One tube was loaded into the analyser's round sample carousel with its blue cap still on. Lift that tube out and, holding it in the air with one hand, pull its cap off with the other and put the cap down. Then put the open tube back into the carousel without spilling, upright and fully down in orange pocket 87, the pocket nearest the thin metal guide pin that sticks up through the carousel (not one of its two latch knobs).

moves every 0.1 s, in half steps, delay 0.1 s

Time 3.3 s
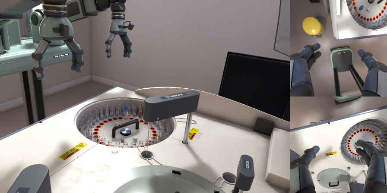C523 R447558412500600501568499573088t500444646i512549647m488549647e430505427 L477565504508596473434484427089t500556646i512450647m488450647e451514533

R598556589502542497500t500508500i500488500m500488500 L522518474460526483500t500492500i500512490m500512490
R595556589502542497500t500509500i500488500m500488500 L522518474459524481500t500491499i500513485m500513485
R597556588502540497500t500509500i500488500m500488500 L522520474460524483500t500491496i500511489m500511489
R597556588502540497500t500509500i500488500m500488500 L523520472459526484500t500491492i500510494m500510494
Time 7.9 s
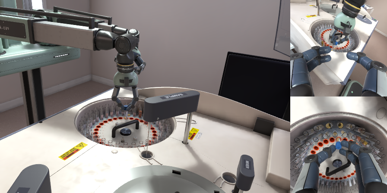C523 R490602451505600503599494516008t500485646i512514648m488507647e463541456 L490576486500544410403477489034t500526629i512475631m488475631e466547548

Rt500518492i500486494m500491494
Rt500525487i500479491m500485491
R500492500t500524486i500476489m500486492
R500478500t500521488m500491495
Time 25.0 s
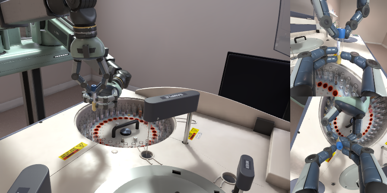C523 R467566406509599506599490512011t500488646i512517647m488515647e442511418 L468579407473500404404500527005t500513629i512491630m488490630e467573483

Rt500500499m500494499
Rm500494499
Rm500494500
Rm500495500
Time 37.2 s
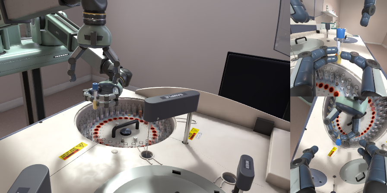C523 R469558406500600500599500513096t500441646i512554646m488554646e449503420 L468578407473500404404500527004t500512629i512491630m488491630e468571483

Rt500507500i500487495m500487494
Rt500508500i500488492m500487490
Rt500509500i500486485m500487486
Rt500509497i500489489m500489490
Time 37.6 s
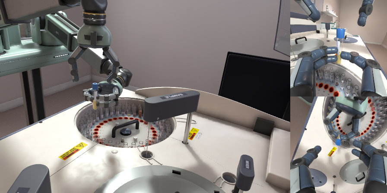C523 R469558406500600500599500513074t500448646i512540642m488539641e449503420 L468578407473500404404500527004t500512629i512491630m488491630e468571483

Rt500509493i500490493m500490494
Rt500509489i500491497m500491498
Rt500513487i500494499m500494499
Rt500511491i500495500m500496500
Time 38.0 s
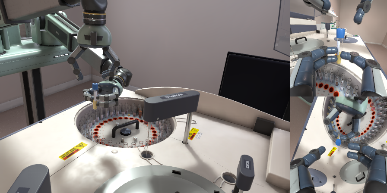C523 R469558406500600500599500513045t500462637i512525631m488524631e449503420 L468578407473500404404500527004t500512629i512491630m488491630e468571483

Rt500509495i500497500
Rt500506498
Rt500505500
Rt500505500
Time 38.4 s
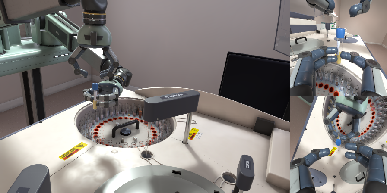C523 R469558406500600500599500513031t500474629i512522631m488522631e449503420 L468578407473500404404500527004t500512629i512491630m488491630e468571483

hold
hold
hold
hold
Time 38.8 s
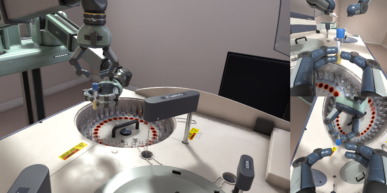C523 R469558406500600500599500513027t500477630i512521631m488521631e449503420 L468578407473500404404500527004t500512629i512491630m488491630e468571483

hold
hold
hold
hold
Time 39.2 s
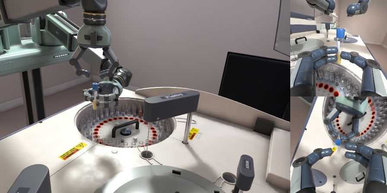C523 R469558406500600500599500513027t500478630i512521631m488521631e449503420 L468578407473500404404500527004t500512629i512491630m488491630e468571483

hold
hold
hold
hold
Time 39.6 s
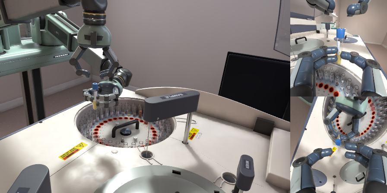C523 R469558406500600500599500513027t500478630i512521631m488521631e449503420 L468578407473500404404500527004t500512629i512491630m488491630e468571483

hold
hold
hold
R499500502
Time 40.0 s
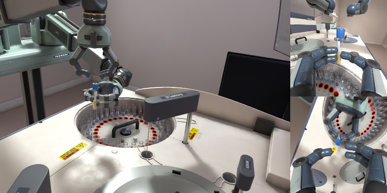C523 R469558406500600500599500513027t500478630i512521631m488521631e449503420 L468578407473500404404500527004t500512629i512491630m488491630e468571483

R499508502
R500520500
R500530500
R500536500
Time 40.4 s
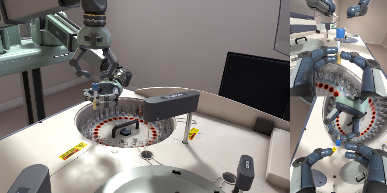C523 R469560406500600500599500513027t500478630i512521631m488521631e449506420 L468578407473500404404500527004t500512629i512491630m488491630e467571483

R499536502
R499534502
R499528502
R500522500
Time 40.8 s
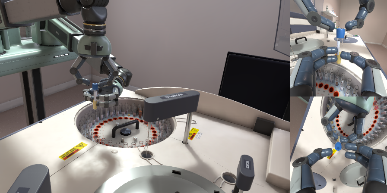C523 R469566406500600500599500513027t500478630i512521631m488521631e448511420 L468578407473500404404500527004t500512629i512491630m488491630e467571483

R500514500
hold
hold
hold
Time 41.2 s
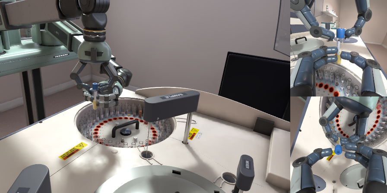C523 R469569406500600500599500513027t500478630i512521631m488521631e448513420 L468578407473500404404500527004t500512629i512491630m488491630e468571483

hold
Rt500504500i500495500m500495500
R499496502
Ri500495500m500495500
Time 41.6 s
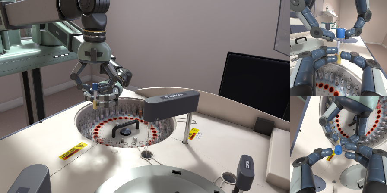C523 R469569406500600500599500513023t500480630i512519631m488519631e448513420 L468578407473500404404500527004t500512629i512491630m488491630e468571483

Rt500503500i500495500m500495500
Rt500503500i500495500m500495500
Rt500503500i500495500m500495500
Rt500504500i500495500m500495500
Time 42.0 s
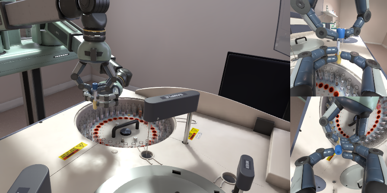C523 R469569406500600500599500513013t500483630i512514631m488513631e448512420 L468578407473500404404500527004t500512630i512491630m488491630e467571483

Rt500504500i500500499m500495500
Rt500499500m500495500
Rt500498499i500501499m500495500
Rt500503498i500496499m500498499
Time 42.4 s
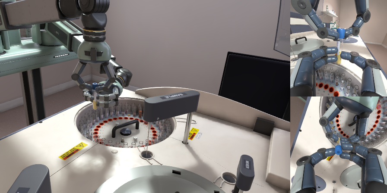C523 R469569406500600500599500513009t500484630i512514631m488508631e448512420 L468578407473500404404500527004t500512630i512491630m488491630e468571483

Rt500510494i500491496m500495496
Rt500515491i500487493m500492493
Rt500515491i500487493m500491494
Ri500485492
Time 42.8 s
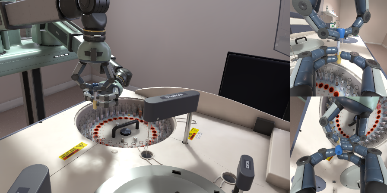C523 R469569406500600500599500513003t500488628i512513630m488502627e448512420 L469578407473500404404500527004t500512630i512490631m488491630e468571483

Rt500513493i500484492m500496499
hold
Ri500483491m500496498
hold
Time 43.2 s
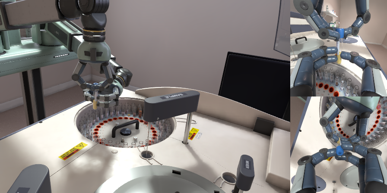C523 R469569406500600500599500513000t500490628i512513631m488499626e448512420 L469578407473500404404499527004t500512630i512490631m488491630e468571483

hold
Rt500513492i500482490 L499498502497500490500
L499498502495500484500
L498498503494500478500
